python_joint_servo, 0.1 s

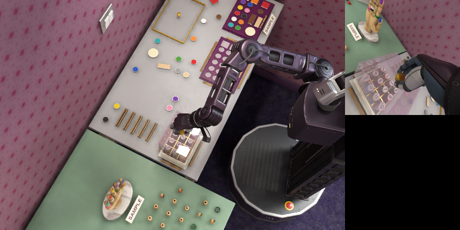R joints 113 -2 -106 83 -102 70 -97, 529 145 189, 0 -1 -100, 99 12 0, 17, tips 13 24 104, 21 53 106, 5 53 105, -9 36 47, -18 35 43. Torso joints 547. Base. Camera 474 688 1801, 6 -35 -94, -98 -21 2
arm.servo_j([1.971, -0.028, -1.847, 1.448, -1.788, 1.215, -1.701])
arm.gripper.move(0.017)
arm.move_thumb(0.013, 0.024, 0.104)
arm.move_index(0.021, 0.053, 0.106)
arm.move_middle(0.005, 0.053, 0.105)
arm.move_ring(-0.009, 0.036, 0.047)
arm.move_little(-0.018, 0.035, 0.043)
torso.move(0.547)
base.move(0.000, 0.000, 0.000)

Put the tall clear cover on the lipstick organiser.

arm.servo_j([1.907, -0.032, -1.830, 1.461, -1.856, 1.231, -1.666])
arm.gripper.move(0.002)
arm.move_thumb(0.014, 0.038, 0.100)
arm.move_index(0.019, 0.046, 0.103)
arm.move_middle(0.005, 0.047, 0.103)
arm.move_ring(-0.009, 0.036, 0.046)
